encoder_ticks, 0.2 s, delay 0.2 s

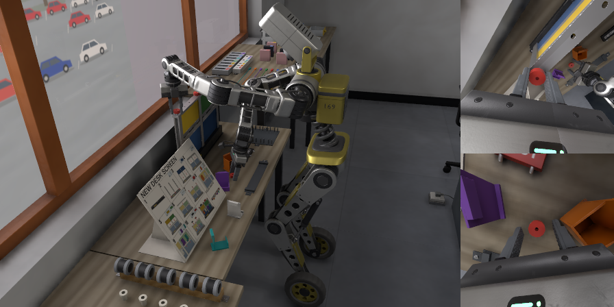R joints 74 -18 -114 77 -117 64 -104, 331 179 17, 22 13 -97, 51 -86 0, 56. L joints 109 32 -97 61 -77 99 150, 557 237 338, 0 -1 -100, -87 -50 0, 29. Torso joints 379. Base. Camera -246 1697 1055, 31 -81 -50, -94 -34 -4
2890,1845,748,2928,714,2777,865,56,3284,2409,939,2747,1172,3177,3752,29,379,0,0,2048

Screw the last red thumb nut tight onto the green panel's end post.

2891,1845,748,2928,714,2777,865,20,3282,2410,938,2749,1171,3175,3752,20,378,0,0,2048
